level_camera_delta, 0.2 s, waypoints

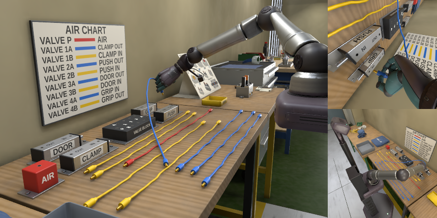R -27 247 1390, -55 60 58, -55 26 -79, 2, tips 20 33 106, 18 56 109, 7 45 62, -10 43 56, -22 42 50. Base. Camera 366, 0 24 97, 100 2 0

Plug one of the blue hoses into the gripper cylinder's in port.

R472512513499514519498t499516491i504481488m500500500r500500500l500500500 B500500500
